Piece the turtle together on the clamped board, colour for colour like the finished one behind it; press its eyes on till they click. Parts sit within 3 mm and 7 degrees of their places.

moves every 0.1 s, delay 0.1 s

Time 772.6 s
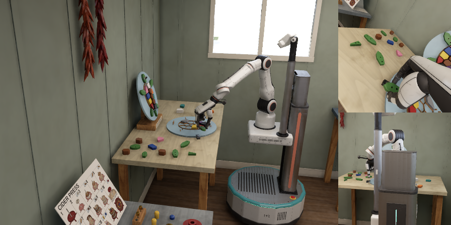C520 R562735823500600500402500479014t522541676i522590678m509563589r486560580l469559572e675634887

R500501544500487500500
R500504537500489500500
R501508529500492500500
R501509519501495500500
R501506509
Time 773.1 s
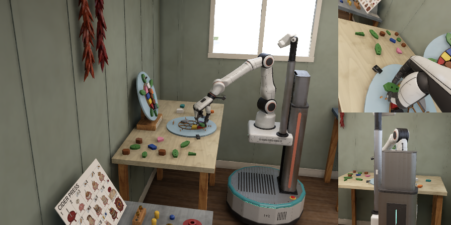C520 R561738840500600500408500462015t522541676i522590678m509564589r486560580l469559572e679633892

hold
hold
hold
hold
R507500499
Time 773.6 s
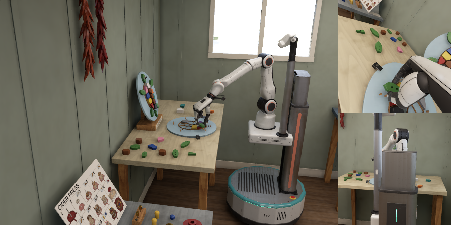C520 R561739841500600501408500461015t522541676i522590678m509564589r486560580l469559572e678633892

R512501498
R514501498500499500500
R514502499
R510504499
R506506499
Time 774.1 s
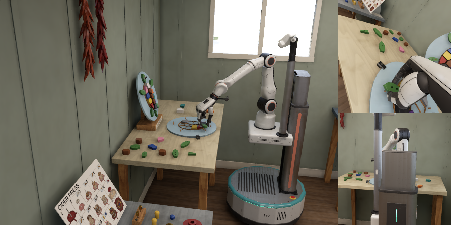C520 R567740840500600501408500460015t522541676i522590678m509564589r486560580l469559572e682633893

R503506500t501517495r499501499
R501507501
R500507501
R501508501
R501508501
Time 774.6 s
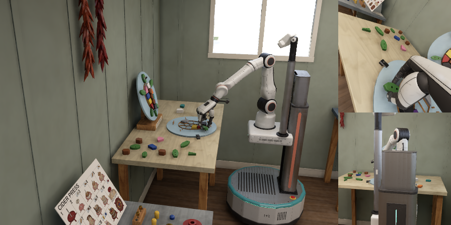C520 R568744840500600501408501460015t521541676i522590678m509564589r485561579l469559572e681633893

R501508501
hold
R500500501
R500499501
hold
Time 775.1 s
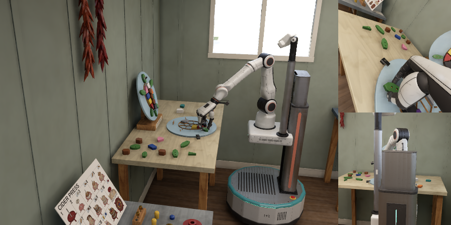C520 R568747840500600501408501460015t521541676i522590678m509564589r485561579l469559572e680633892

Rt501513497i502488497
R501500501t500504499i500496499
Rt500499500i500501500
Rt500499500i500501500
Rt500498500i500501500
R501498500t500498500i500502500
Rt500494500i500506500m500499502r500499502l500499502
R500497501t500489500i500512500m500500503
R500496501t500485500i500515500m499498512r500498508l501497507
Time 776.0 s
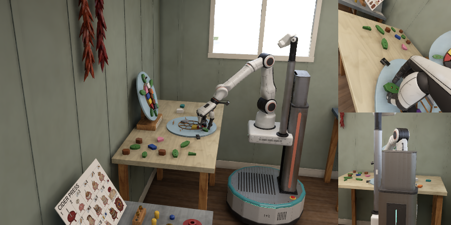C520 R568747840500600501408501460021t521537676i521595678m509564589r485560580l469559572e680633892

R501489501t500484500i500517500m499499512r500498506l501498505
R501482503t500485500i500516500m500499510r500499504l502497505
R503477513500504500500m500500505r500500503l501498504
R506478524500508500500m500500503r500500503
R509484537500512500500r500500503l501500503
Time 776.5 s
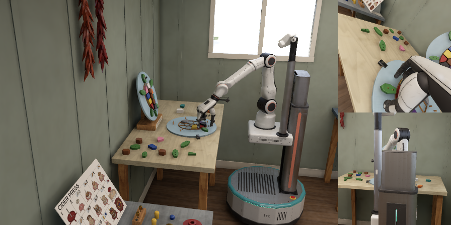C520 R569739843500600500407500464056t521514676i521620678m509562604r486558589l470554581e687632895

R511492548500515500500r500500503
R512497554500517500500r500500503l501501502
R513499557501519499500
R514500558501519499500r500499502l500501501
R513500558501518500500
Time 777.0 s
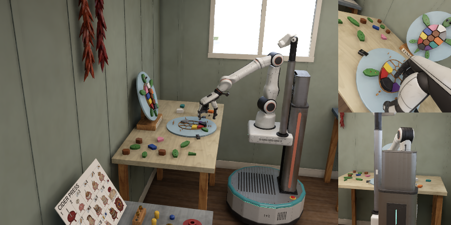C520 R574736868500600499400500491057t521513676i521620678m509562605r486558593l470555584e699632899

R513500558502518499500
R513500559502519499500
R513500559502519499500
R514500559502519499500
R513500558502519499500
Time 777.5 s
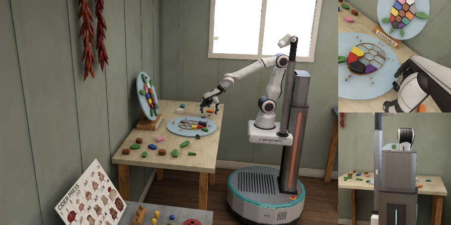C520 R581736902500600498404500529057t521513676i521620678m509562605r486557594l470555585e711634896

R513500558502519500500
R513501557502519500500
R513501556502518499500
R512504552502517499500
R510509545503514499500
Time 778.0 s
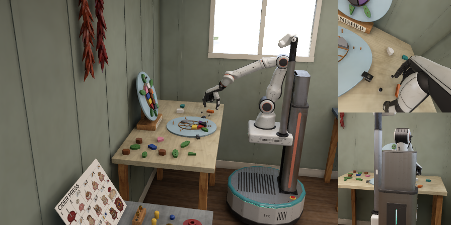C520 R587736930499600498418501558057t521513676i521620678m509562605r486557594l470555585e711634892

R507514531503510499500
R504514516502506499500
R502509507
hold
R500501500
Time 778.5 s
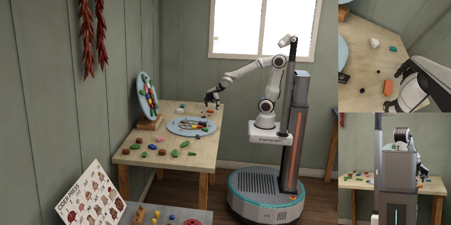C520 R590742945500600499429501570057t521513676i521620678m509562605r486557594l470555585e704633892

hold
hold
hold
R501499500
R499502502t500506500i500495500
R495508505
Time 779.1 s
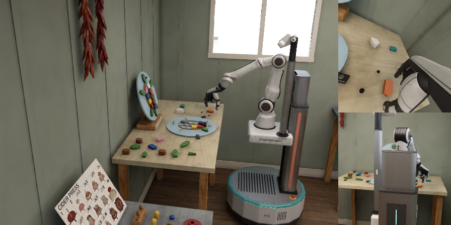C520 R590742945500600500429500570057t521513676i521620678m509562605r486557594l470555585e704633892

R493512505i500495500
R495513503500501501500t500503500i500497500r500500499
R498512502t501508500i501492500m500500497r500501497l500500498
R500512501t500502500i500497500m500500501r500500499l501500500
R501508500t500498500i500502500m500500501r500500501l500500501
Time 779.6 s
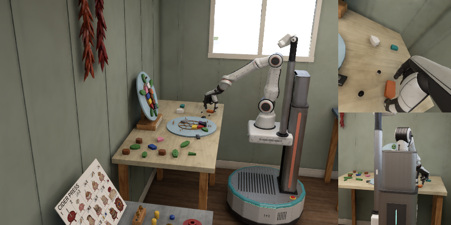C520 R588748946500600500429500571045t521521676i522612678m509562604r486557593l470556584e698632895

hold
hold
hold
R500500500
Rt500506500i500494500
Rt500512500i500489500
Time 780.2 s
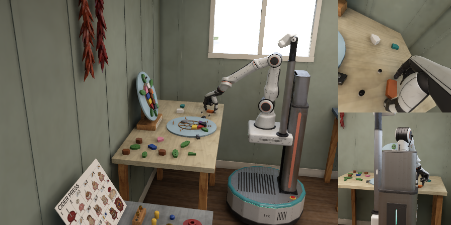C520 R588750946500600500429500571047t521519676i522614678m509562605r486557594l469556585e697632895

Ri500488500
Rt500504500i500496500m500500499r500500499l501500499
Rt501509499i501491499m500500496r500500496l501501496
Rt501516497i501485497m500500495
R501495500t501516497i502484497m500500495r500500496l501501496
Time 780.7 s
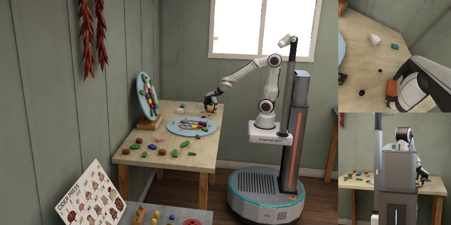C520 R588750946500600500429500571034t522528676i522605678m509562601r486557590l470556581e697632895

R501486500t501519497i502482497m500500496r500500496l501501497
R500478500m500500496r500501496l501501497
R499474500m500500496r500501496l500501497
R495476493500503500500t501518497m500500496r500501496l500501497
R489478483500509499500m500500496r500501496l500501497
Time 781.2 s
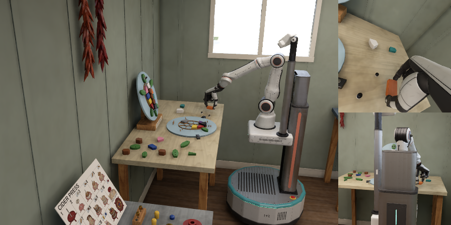C520 R587741946499600500430499571033t521529677i522605678m509562595r486558585l470558577e702633893

R481483472500515499500m500500496r500501496l500501497
R475491463500520500500
R471497457500523500500m500501497r499502498l500501498
R468500453500525499500
R467501452499526499500
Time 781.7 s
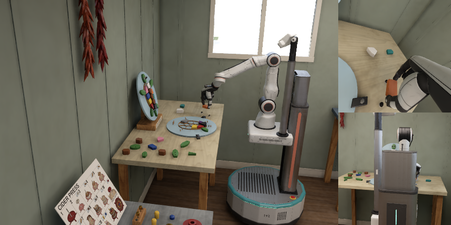C520 R576734928499600501458499591033t521529677i522605678m509563590r486560580l469560573e693632897

R467502451499526500500
R468502451499525500500
R468502451499525499500
R469502453499525499500
R469502454499525500500
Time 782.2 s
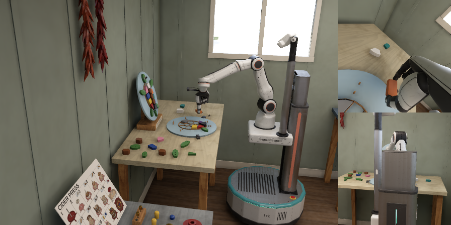C520 R557734898500600501511499599034t521529677i522605678m509563589r485560580l469560573e654641888

R471505456499524500500
R475508461499521500500
R481512471499515500500
R488514482499509500500
R494512492499505501500
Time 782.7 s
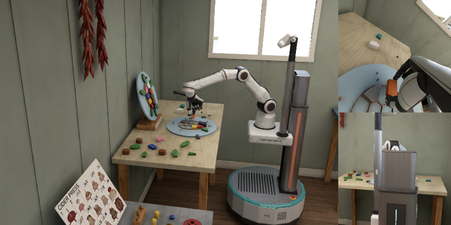C520 R545738880501600502543498590034t521529677i522605678m509563589r485560580l469560573e633656879

hold
hold
hold
R499502500499500500500
R498505500
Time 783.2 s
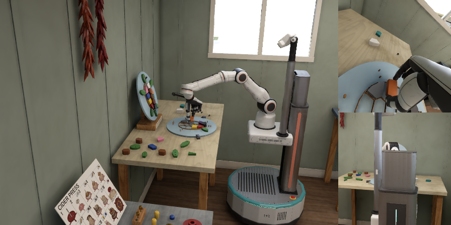C520 R544741879500600501546499589034t521529677i522605678m509563589r485560580l469560573e630659878

R499507500
R501507500
R501508501
R501508501
R501504501
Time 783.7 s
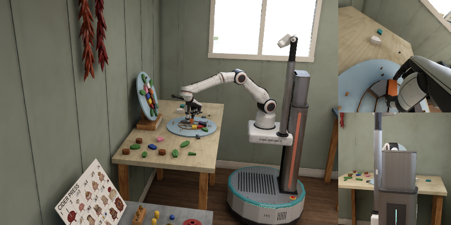C520 R543746878500600500546500589034t521529677i522605678m509563589r485560580l469560573e629661877

hold
hold
hold
Rt502513498i501486498m500501500r500501499
R501500501t500504499i500495499
Rt500499500i500501500m500499500r500499500
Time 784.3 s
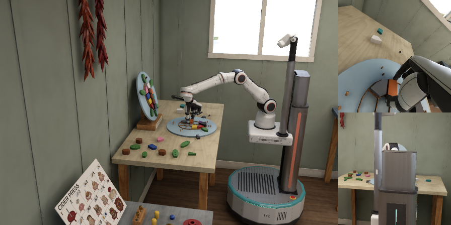C520 R543746878500600500546500589034t521529677i522605678m509563589r486561580l469560573e629661877

R501498500i500501500m500499500r500499500
Rt500499500i501502500
Rt500498500i500502500
R501498501t500494500i500505500m500500503r500500502l500499502
R501496501t500489500i500509500m500499508r500499505
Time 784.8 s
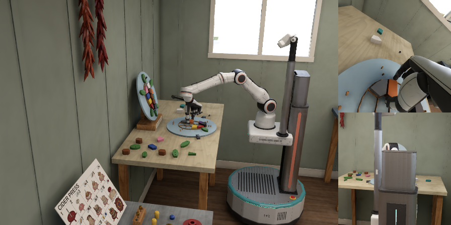C520 R543746878500600500546500589038t521526677i522608678m509563589r486560580l469560572e629661877

R501488502t500491500i500507500m500499508l501496505
R501481504t500495500m500500509r500498509l501497508
R499478516m500500508
R496482531500501500500m500500506r500499506
R494488545r500500503l501500503
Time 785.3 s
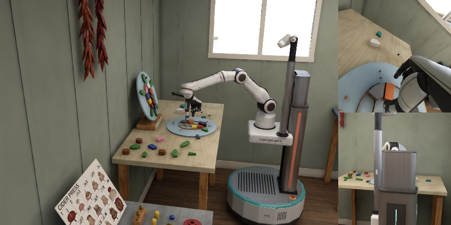C520 R542738883500600500546500589052t521516677i522616678m509562603r486557591l469556582e630659881

R494494553500501500500m500500502r500500502
R493497558500501500500
R492499560500502500500r500500501
R492499560l500500501
R492499560501501501500
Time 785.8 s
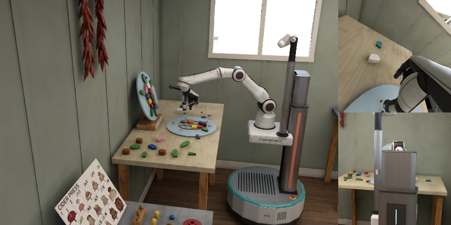C520 R538736913500600499548500588052t521516677i522616678m509562606r486557594l470556584e628659893

R493499559501501501500
R492499560501502501500
R492500560
R492499560501501500500
R492499560501501500500
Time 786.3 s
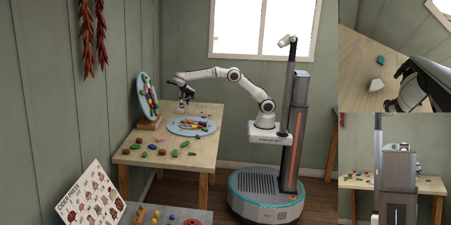C520 R533736946500600499550500586052t521516677i522616678m509562606r486557594l469556585e622666906

R492501557501501501500
R493504553501501501500
R494507544501501501500
R495512531
R497514516
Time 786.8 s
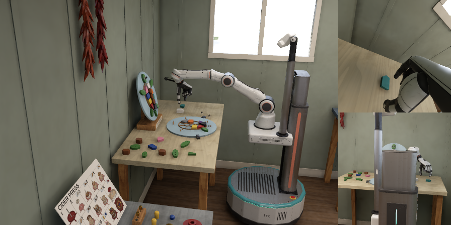C520 R528738974501600499552500585052t521516677i522616678m509562606r486557594l469556585e615681918

R499509505
hold
R500498499
hold
hold
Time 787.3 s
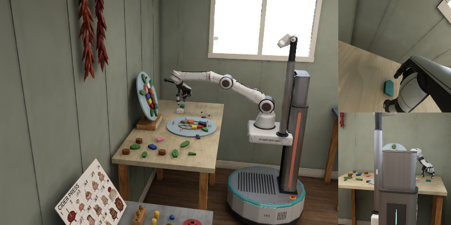C520 R528742977500600500552500585052t521516677i522616678m509562606r486557594l469556585e614682919

hold
hold
hold
R502499499
hold
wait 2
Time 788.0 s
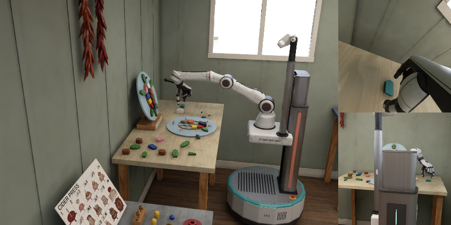C520 R528742976500600500552500585052t521516677i522616678m509562606r486557594l469556585e615681918

R504505504t500503500i499498500
R506510507t500505500i499495500
R506513506t500505500i500495500
R504512503t500504500i500496500
R502511501t500504500i501495500m500500499r500500499l501500499
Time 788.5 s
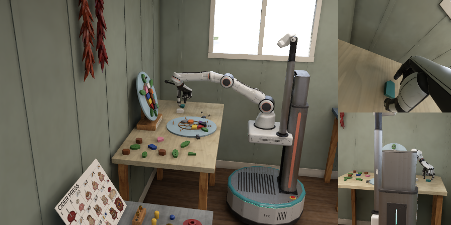C520 R529747979500600500552500585045t521521677i521611678m509562606r486557594l469556585e616680919

R501509501t500501500i500499500m500501500r499500500l501500500
R501505500t500501500r499500500
Rr500500501
hold
Rm500499500
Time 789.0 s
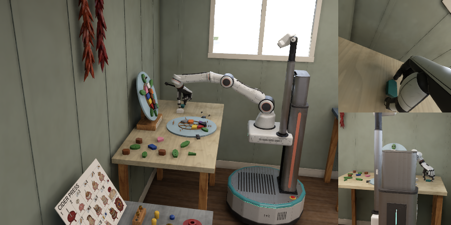C520 R530750979500600500552500585042t521523677i521610678m509562606r486557594l470556585e616680919

Rt500503500i500496500
Rt500509500i500491500
Rt500502500i500498500r500500499
Rt500507499i500494499m500500499r500500498l500500499
Rt500502500i500496500m500501500r500500499l500499500
Rt500504500i500495500l500500501
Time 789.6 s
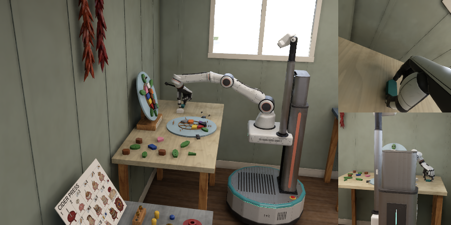C520 R530750979500600500552500585033t521529677i521604678m509561605r486557593l470556584e616680919

Rt500502500i500497500l501500500
Rt501508498i501491498m500500497r500500498l501501497
Rt501515497i501485496m500499495r500500496
Rt501516497i502484496m500500495r500500496l501500496
R501498500t501518497i502484497m500500495r500500496l501501496
R501490500m500500496r500500496
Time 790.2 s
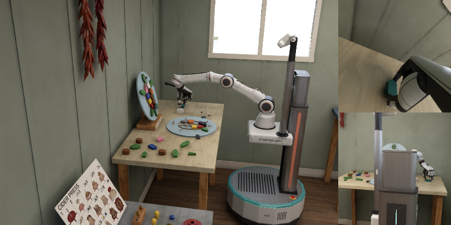C520 R530750979500600500552500585028t521532676i522600677m509562600r486557589l470556581e616680919

R501480500m500500496r500501496l500501497
R502474498500499500500i502483496m500500496r500501496l500501497
R502474496500497500500t501516497m500500496r500501496l500501497
R503478489500490500500m500500496r499501496l500501497
R505484481500483500500
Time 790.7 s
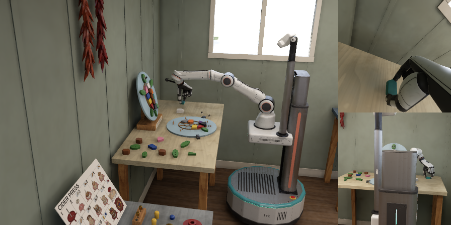C520 R530740978500600500550500587028t521533676i522601678m509562594r486558583l470558576e617677919

R506487475500480500500m500501497r499502498l500501498
R507491471500476500500
R508495468500473501500
R509497465500471501500m500501499r500502499l500500499
R510498461500467501500
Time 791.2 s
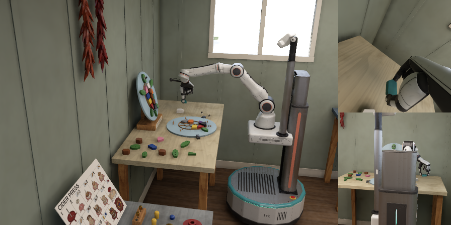C520 R533735965500600500511500599028t521532676i522600678m509563589r485560580l469559573e634654910

R510499457500463501500
R511499456499462500500
R511499456499463500500
R510499456499462501500
R510499457499463501500
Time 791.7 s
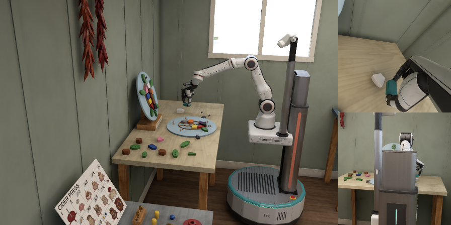C520 R538735942501600501446500584029t521532676i522600678m509564589r486561580l468559572e657639902

R510499460499465501500
R509499464498468500500
R507499469498472500500
R506499472498475501500
R507499473498476501500
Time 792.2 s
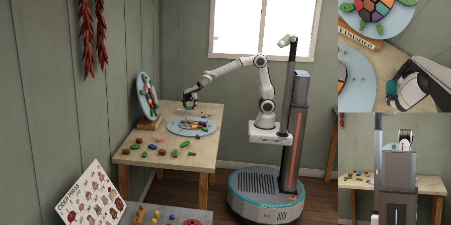C520 R543735920500600502406500535029t521532676i522600678m509564589r486561580l468559572e671634900

R507499473498476500500
R506499473498476500500
R506499472498475500500
R507499470498474500500
R507499469498473499500
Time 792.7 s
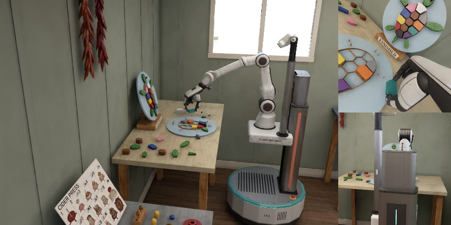C520 R546735905499600502401500489029t521532676i522600678m509564589r486561580l468559572e675634900

R507500466498470499500
R508501462498466500500
R508502460498465500500
R508504461498466499500
R507507467498471499500
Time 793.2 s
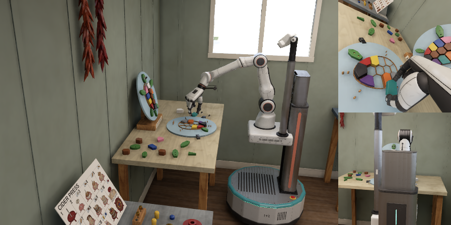C520 R551736883499600502428500431029t521532676i522600678m509564589r486561580l468559572e667636900

R505512477498480499500
R503512487498489499500
R502506495
hold
R501499501499500500500
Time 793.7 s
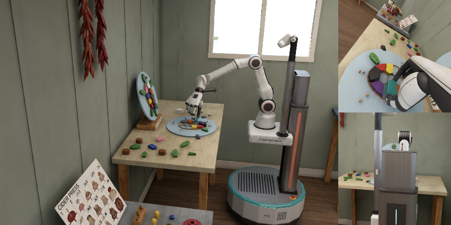C520 R553741874499600501449500414029t521532676i522600678m509564589r486561580l468559572e661637899

hold
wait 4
R501499501
hold
hold
R502502502
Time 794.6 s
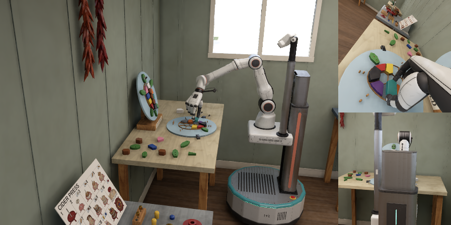C520 R553741875499600500449500414029t521532676i522600678m509564589r486561580l468559572e661637900

R503505504
R503507504
R502507502
R501508500
R500508500
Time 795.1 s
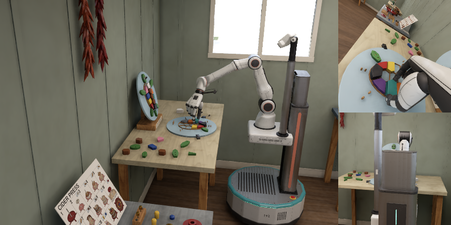C520 R554745876500600500449500414029t521532676i522600678m509564589r486561580l468559572e660638900

R501504500
hold
R501499501
hold
hold
R501499500
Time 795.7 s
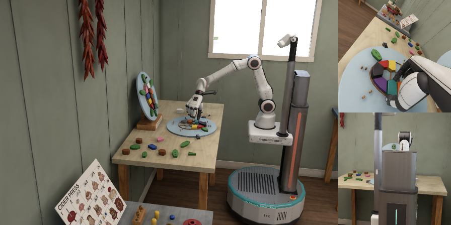C520 R554746876500600500449500414029t521532677i522601678m509564589r486561580l468559572e659638900

Rt501509499i501492499
Rt500501500i500499500
Rt500499500i500501500
Rt500499500i500501500
Rt500498500i500502500
R501498500t500498500i500502500
Rt500492500i500507500m500499506r500497504l501498504
R501497501t500493500i500506500m500499508r500496505
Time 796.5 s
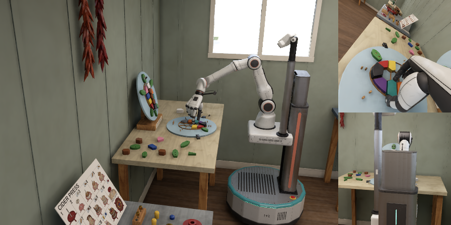C520 R554746876499600500449500414034t521529677i522604678m509564589r486561580l468559572e659638900

R501493501t500496500m500499508r500497509l501498508
R501485500m500500509r500499507l501499506
R500479492500499500500m500500508r500500506
R499478479501498501500m500500506l501500502
R497484465501497502500r500500503l500500502
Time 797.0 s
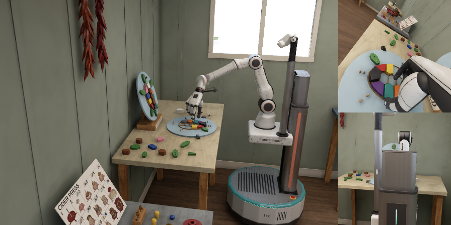C520 R553738871499600501450500413042t521523677i522610678m509562604r486557591l469556582e662637899

R496490453501496502500l500500502
R495495446501495503500r500500502l500500502
R495498443501495503500
R495499443501495503500l501499501
R494499442501495504500
